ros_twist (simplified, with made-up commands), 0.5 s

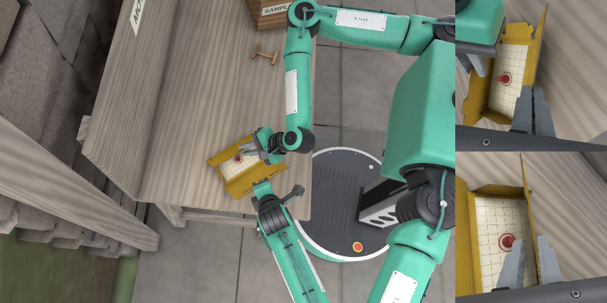R 534 136 90, 70 7 -71, 64 -52 57, 16. L 449 233 100, 23 -63 -74, -60 50 -62, 1. Base. Camera 491 543 1154, 8 -34 -94, -96 -29 2

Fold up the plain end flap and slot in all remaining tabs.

right_twist: {linear: {x: -0.110, y: -0.084, z: 0.048}, angular: {x: 0.12, y: 0.26, z: -0.01}}
right_gripper: {position: 0.016}
left_twist: {linear: {x: 0.004, y: -0.004, z: 0.000}, angular: {x: 0.03, y: 0.05, z: 0.00}}
left_gripper: {position: 0.000}
cmd_vel: {linear: {x: 0.000, y: 0.000}, angular: {z: 0.000}}
